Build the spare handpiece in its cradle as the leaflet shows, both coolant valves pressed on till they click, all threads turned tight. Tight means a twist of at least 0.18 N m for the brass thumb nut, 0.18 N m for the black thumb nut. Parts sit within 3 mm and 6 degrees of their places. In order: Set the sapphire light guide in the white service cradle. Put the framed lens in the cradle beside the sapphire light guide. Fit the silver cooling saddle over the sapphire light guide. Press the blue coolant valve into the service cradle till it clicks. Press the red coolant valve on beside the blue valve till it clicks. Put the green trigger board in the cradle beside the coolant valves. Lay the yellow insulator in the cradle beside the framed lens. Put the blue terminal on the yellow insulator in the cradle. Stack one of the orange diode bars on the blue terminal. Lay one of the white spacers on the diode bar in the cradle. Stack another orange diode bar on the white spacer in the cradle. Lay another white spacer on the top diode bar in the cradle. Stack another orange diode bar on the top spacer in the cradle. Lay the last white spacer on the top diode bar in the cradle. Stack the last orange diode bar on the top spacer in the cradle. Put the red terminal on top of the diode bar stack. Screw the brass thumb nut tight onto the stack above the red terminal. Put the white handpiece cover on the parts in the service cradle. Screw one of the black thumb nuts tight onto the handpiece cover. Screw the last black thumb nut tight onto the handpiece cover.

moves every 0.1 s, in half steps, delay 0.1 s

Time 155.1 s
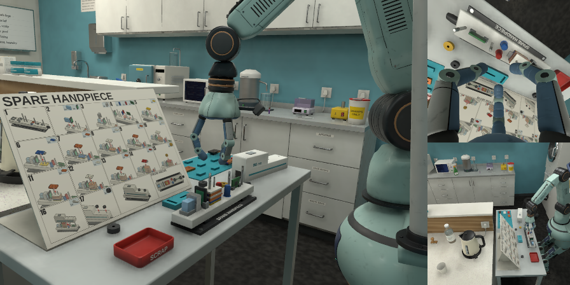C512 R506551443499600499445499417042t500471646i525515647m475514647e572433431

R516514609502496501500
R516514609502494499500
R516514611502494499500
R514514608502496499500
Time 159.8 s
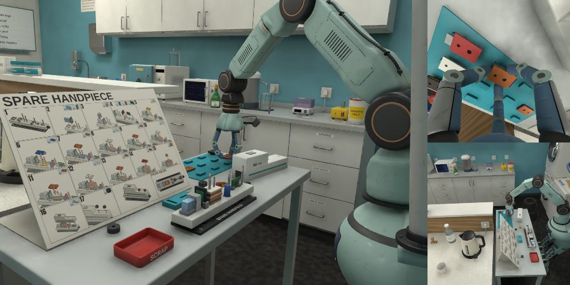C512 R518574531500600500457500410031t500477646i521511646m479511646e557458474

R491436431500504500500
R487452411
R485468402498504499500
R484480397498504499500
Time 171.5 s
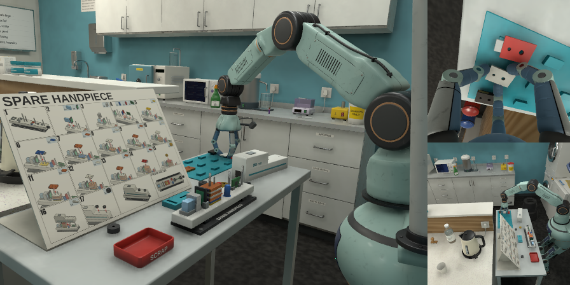C512 R518578554500600500430500429033t500475647i521511646m479511646e555473488

hold
R499490498
R498476493
R497456482
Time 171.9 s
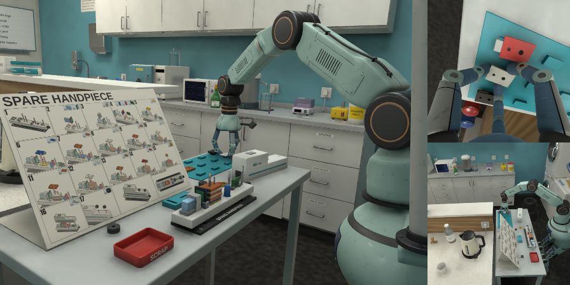C512 R518577554500600500430500429033t500475647i522511646m479511646e555473488

R497440468
R494442442500498500500t500502499i496499499m504498499
R491456418
R490472405500498500500
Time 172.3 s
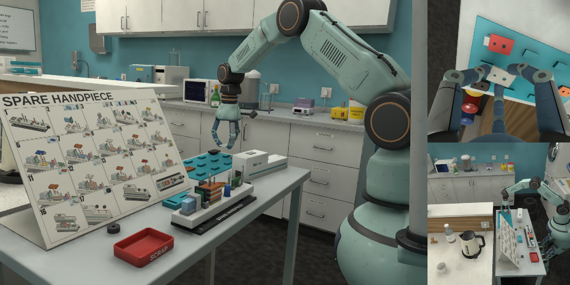C512 R517568549500600500430500428032t500476647i522512646m479512646e557463481

R489482397
R489488397498498499500
R488488399498496499500
R488488399t500503499i495498498m506498498
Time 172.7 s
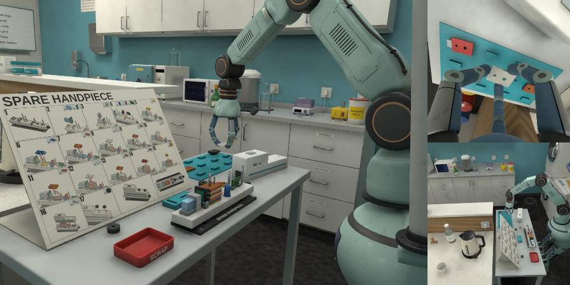C512 R514562525500600501431500427033t500476647i522513646m479512647e559451467

R488488399500498500500i494497498
R488490399i495498498
R490490399501498498500i494498498
R488490399i495498499m505499498
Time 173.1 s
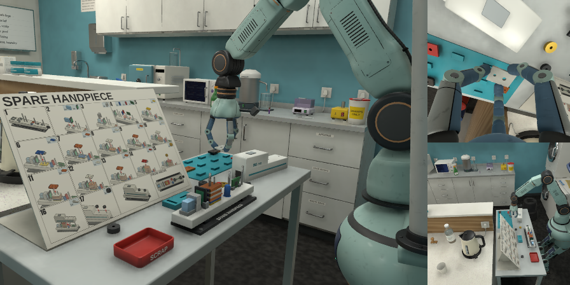C512 R512559503500600501433501426032t500476647i522512646m479512647e561443455

R488488399498496499500i494498498m506498497
R489488397
R488490399
R488490399500498500500
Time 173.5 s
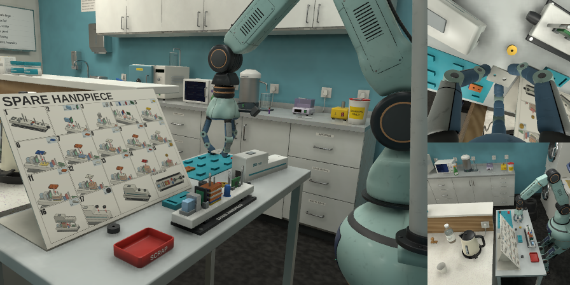C512 R509557480501600502434502425032t500476646i522513646m479512646e565438444

R488488399
R489488397498498499500
R489490397498496499500
R489490397
